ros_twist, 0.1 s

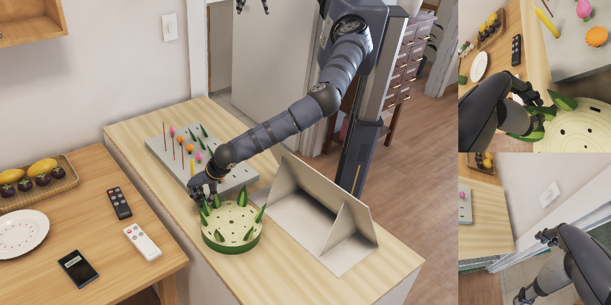R 402 -181 455, 0 0 -100, 100 0 0, 96, tips 15 -12 123, 21 106 124, 4 106 125, -13 107 122, -28 104 102. L 527 594 88, -7 18 -98, -85 51 15, 10, tips 16 -34 124, 24 -59 125, 6 -59 125, -10 -41 61, -22 -40 55. Base. Camera 412 1485 959, 4 -80 -60, -100 -6 2

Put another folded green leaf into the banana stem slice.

right_twist: {linear: {x: 0.000, y: 0.000, z: 0.000}, angular: {x: 0.00, y: 0.00, z: 0.00}}
right_gripper: {position: 0.096}
right_thumb: {thumb_x: 0.000, thumb_y: 0.000, thumb_z: 0.000}
right_index: {index_x: 0.000, index_y: 0.000, index_z: 0.000}
right_middle: {middle_x: 0.000, middle_y: 0.000, middle_z: 0.000}
right_ring: {ring_x: 0.000, ring_y: 0.000, ring_z: 0.000}
right_little: {little_x: 0.000, little_y: 0.000, little_z: 0.000}
left_twist: {linear: {x: 0.012, y: -0.008, z: 0.072}, angular: {x: 0.00, y: 0.00, z: 0.00}}
left_gripper: {position: 0.018}
left_thumb: {thumb_x: 0.000, thumb_y: 0.000, thumb_z: 0.000}
left_index: {index_x: 0.000, index_y: -0.011, index_z: 0.000}
left_middle: {middle_x: 0.000, middle_y: 0.000, middle_z: 0.000}
left_ring: {ring_x: 0.001, ring_y: 0.001, ring_z: 0.020}
left_little: {little_x: -0.003, little_y: -0.001, little_z: 0.019}
cmd_vel: {linear: {x: 0.000, y: 0.000}, angular: {z: 0.00}}
